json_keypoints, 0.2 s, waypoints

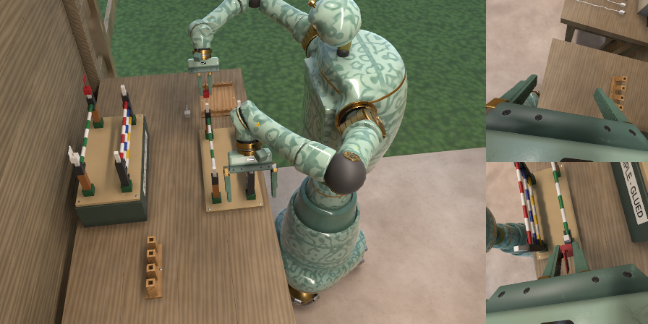R 481 -191 214, 0 50 -87, 100 -1 0, 22. L 397 367 293, 1 50 -87, 100 -1 1, 110. Base. Camera 517 1054 1188, -9 -67 -74, -99 14 0
{"right": {"points": [480.6, -250.8, 318.3, 460.2, -190.9, 214.3, 501.8, -191.2, 214.2]}, "left": {"points": [395.5, 307.1, 397.4, 461.5, 366.3, 293.8, 331.9, 367.7, 293.1]}, "base": [0.0, 0.0, 0.000]}

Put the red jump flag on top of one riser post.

{"right": {"points": [481.4, -231.7, 314.4, 466.2, -171.5, 210.5, 497.8, -172.0, 210.4]}, "left": {"points": [396.4, 307.4, 397.3, 461.6, 366.9, 293.4, 332.1, 366.8, 292.7]}, "base": [-0.2, 0.0, 0.000]}
